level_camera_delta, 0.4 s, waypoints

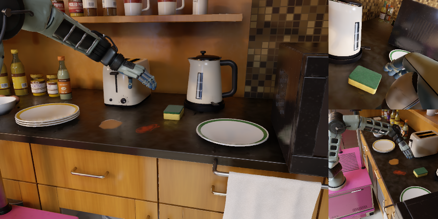R -86 220 990, 24 89 38, 95 -14 -27, 81, tips 13 -10 103, 18 89 104, 3 90 105, -11 90 102, -24 88 86. Camera 353, 0 30 95, 100 1 0

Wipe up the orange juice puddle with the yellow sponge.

R516516516496500501500
